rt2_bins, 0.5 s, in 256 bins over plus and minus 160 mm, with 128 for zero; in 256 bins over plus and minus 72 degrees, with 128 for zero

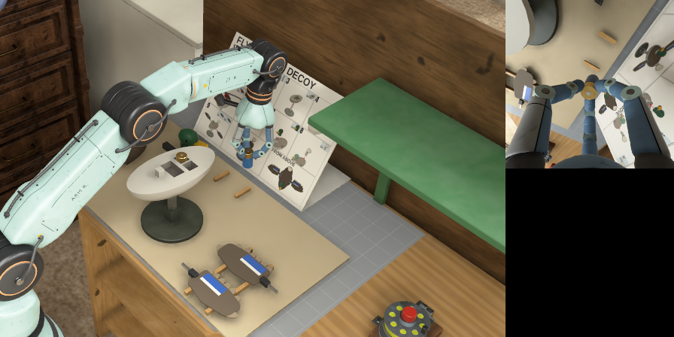R 591 -23 147, -13 1 -99, 99 -3 -13, 20, tips 0 -18 146, 14 8 146, -16 10 146. Base. Camera -365 -949 1268, 54 52 -66, 72 -69 6

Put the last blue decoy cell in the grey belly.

0 79 134 200 128 131 108 245 128 128 128 128 128 128 128 128 128 128 128 128
